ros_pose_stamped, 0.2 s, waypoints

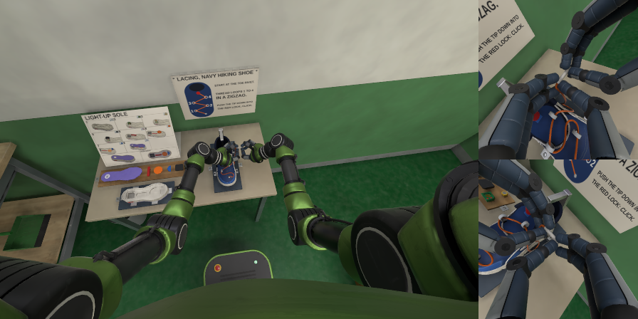R 635 -108 174, 69 43 -58, 70 -58 41, 0, tips 0 -9 145, 12 5 146, -12 2 144. L 636 -66 171, 65 -55 -53, -76 -54 -37, 0, tips 0 8 145, 12 -7 147, -12 -3 146. Base. Head -8 60. Camera 101 -10 1003, 49 -7 -87, -14 -99 0
right_pose: {position: {x: 0.6354, y: -0.1078, z: 0.1742}, orientation: {x: -0.761, y: -0.457, z: -0.460, w: 0.008}}
right_gripper: {position: 0.0000}
right_thumb: {thumb_x: 0.0000, thumb_y: -0.0091, thumb_z: 0.1453}
right_index: {index_x: 0.0115, index_y: 0.0047, index_z: 0.1456}
right_middle: {middle_x: -0.0115, middle_y: 0.0017, middle_z: 0.1441}
left_pose: {position: {x: 0.6363, y: -0.0656, z: 0.1709}, orientation: {x: 0.733, y: -0.477, z: 0.482, w: 0.060}}
left_gripper: {position: 0.0000}
left_thumb: {thumb_x: 0.0000, thumb_y: 0.0078, thumb_z: 0.1452}
left_index: {index_x: 0.0115, index_y: -0.0072, index_z: 0.1467}
left_middle: {middle_x: -0.0115, middle_y: -0.0032, middle_z: 0.1462}
base: {forward: 0.0000, left: 0.0000, turn_left: 0.000}
head: {pan: -0.137, tilt: 1.047}

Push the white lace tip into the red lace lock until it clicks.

right_pose: {position: {x: 0.6360, y: -0.1085, z: 0.1738}, orientation: {x: -0.762, y: -0.456, z: -0.459, w: 0.005}}
right_thumb: {thumb_x: 0.0000, thumb_y: -0.0116, thumb_z: 0.1457}
right_index: {index_x: 0.0115, index_y: 0.0069, index_z: 0.1458}
right_middle: {middle_x: -0.0115, middle_y: 0.0037, middle_z: 0.1441}
left_pose: {position: {x: 0.6370, y: -0.0655, z: 0.1713}, orientation: {x: 0.732, y: -0.480, z: 0.479, w: 0.063}}
left_thumb: {thumb_x: 0.0000, thumb_y: 0.0002, thumb_z: 0.1419}
left_index: {index_x: 0.0115, index_y: -0.0003, index_z: 0.1440}
left_middle: {middle_x: -0.0115, middle_y: 0.0013, middle_z: 0.1442}
base: {forward: 0.0001, left: -0.0001, turn_left: 0.000}
